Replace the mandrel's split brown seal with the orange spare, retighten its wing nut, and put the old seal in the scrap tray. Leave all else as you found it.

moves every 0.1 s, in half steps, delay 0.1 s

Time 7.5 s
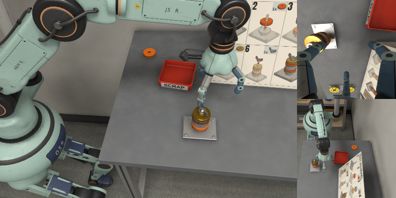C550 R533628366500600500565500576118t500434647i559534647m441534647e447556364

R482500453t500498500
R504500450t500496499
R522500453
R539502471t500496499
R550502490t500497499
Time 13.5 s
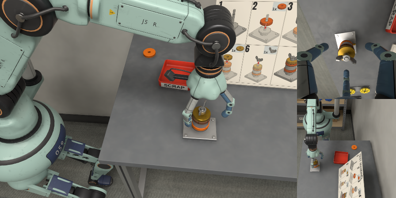C550 R523628348500600500574500567100t500443647i551529647m449529647e439549357

R500500500500518500500i490494500m510494500
Rt500503500i490494500m510494500
Rt500506500i490494500m510494500
Rt500508500i489494500m511494500
Rt500510500i489494500m511494500
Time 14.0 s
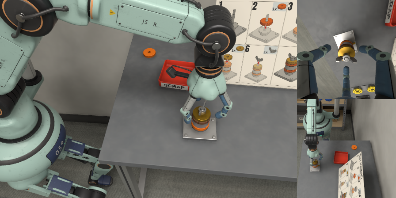C550 R523628348500600500581500559075t500449647i537521647m463521647e439549357

Rt500512500i489494500m511494500
Rt500512500i490494500m510495500
Rt500512500i495497500m505497500
Rt500513500i496498500m504498500
Rt500507498i491495497m509495497
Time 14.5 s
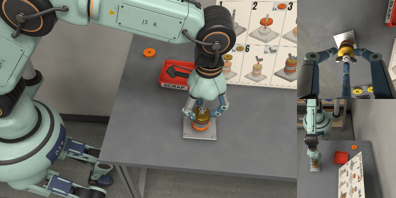C550 R523628348500600500581500559043t500467647i524514647m476514647e439549357

Rt500504500i498499500m501499500
Rt500507498i492495497m508495497
Rt500502501i503502501m497502501
hold
Rt500498501
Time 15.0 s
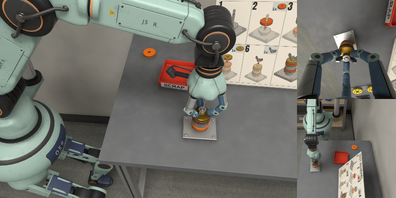C550 R523628348500600500581500559027t500476646i518510645m482510645e439549357

hold
Rt500506500i496497500m505497500
Rt500512500i490494500m510494500
Rt500512500m510494500
Rt500503499i497498499m503498499
